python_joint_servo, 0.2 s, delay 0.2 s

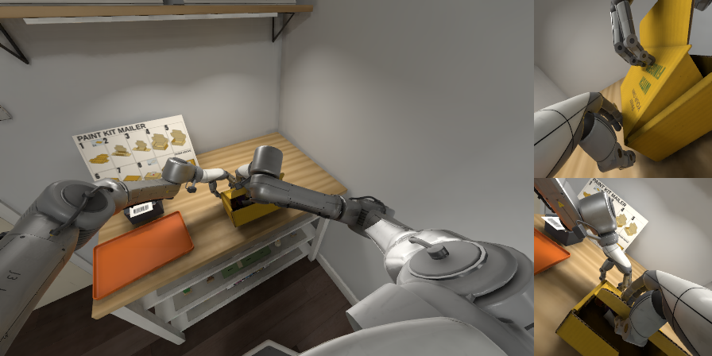R joints 32 39 -38 127 25 -93 52, 592 -176 948, 2 0 -100, 99 13 2, 23, tips 17 39 129, 24 75 134, 6 83 134, -11 90 131. L joints 83 12 -127 41 22 39 81, 719 -125 852, -6 -22 -97, -18 96 -21, 44, tips 14 -21 134, 23 -80 135, 6 -81 136, -12 -81 131. Torso joints 752. Base. Camera 130 -37 1457, 66 -32 -68, -43 -90 0
right.servo_j([0.553, 0.687, -0.664, 2.210, 0.432, -1.617, 0.913])
right.gripper.move(0.023)
right.move_thumb(0.017, 0.039, 0.129)
right.move_index(0.024, 0.075, 0.134)
right.move_middle(0.006, 0.083, 0.134)
right.move_ring(-0.011, 0.090, 0.131)
left.servo_j([1.443, 0.201, -2.223, 0.715, 0.387, 0.678, 1.416])
left.gripper.move(0.044)
left.move_thumb(0.014, -0.021, 0.134)
left.move_index(0.023, -0.080, 0.135)
left.move_middle(0.006, -0.081, 0.136)
left.move_ring(-0.012, -0.081, 0.131)
torso.move(0.752)
base.move(0.000, 0.000, 0.000)

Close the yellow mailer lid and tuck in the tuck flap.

right.servo_j([0.564, 0.684, -0.661, 2.192, 0.461, -1.626, 0.906])
right.gripper.move(0.048)
right.move_thumb(0.013, 0.014, 0.134)
right.move_index(0.025, 0.084, 0.135)
right.move_middle(0.006, 0.083, 0.136)
right.move_ring(-0.011, 0.084, 0.131)
left.servo_j([1.443, 0.200, -2.222, 0.721, 0.382, 0.676, 1.409])
left.gripper.move(0.045)
left.move_index(0.027, -0.085, 0.136)
